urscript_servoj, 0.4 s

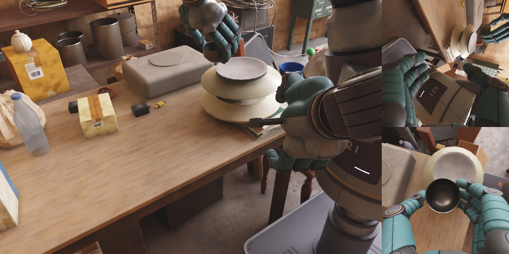R joints -22 70 -101 130 45 51 158, 190 -586 324, -48 -15 -86, -29 96 -1, 95, tips 0 -69 232, 37 42 235, 0 54 234, -37 45 235. L joints 33 46 43 131 -5 34 76, 357 -91 320, -38 -67 -64, -31 -56 77, 109, tips 0 70 232, 37 -67 234, 0 -68 234, -37 -68 234. Torso joints 165. Camera 847 293 749, -41 -70 -58, -84 54 -5
servoj([-0.3840, 1.2277, -1.7672, 2.2713, 0.7784, 0.8879, 2.7605]) # right
rq_move(135) # right
set_thumb([0.000, -0.069, 0.232]) # right
set_index([0.037, 0.042, 0.235]) # right
set_middle([0.000, 0.054, 0.234]) # right
set_ring([-0.037, 0.045, 0.235]) # right
servoj([0.5727, 0.8071, 0.7574, 2.2874, -0.0955, 0.5944, 1.3300]) # left
rq_move(117) # left
set_thumb([0.000, 0.070, 0.232]) # left
set_index([0.037, -0.067, 0.234]) # left
set_middle([0.000, -0.068, 0.234]) # left
set_ring([-0.037, -0.068, 0.234]) # left
set_torso([0.165])

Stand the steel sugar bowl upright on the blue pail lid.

servoj([-0.2808, 1.1912, -1.7697, 2.3580, 0.8113, 0.8372, 2.7382]) # right
rq_move(153) # right
set_thumb([0.000, -0.060, 0.232]) # right
set_index([0.037, 0.036, 0.234]) # right
set_middle([0.000, 0.051, 0.234]) # right
set_ring([-0.037, 0.039, 0.233]) # right
servoj([0.5717, 0.8072, 0.7568, 2.2867, -0.0957, 0.5943, 1.3305]) # left
rq_move(116) # left
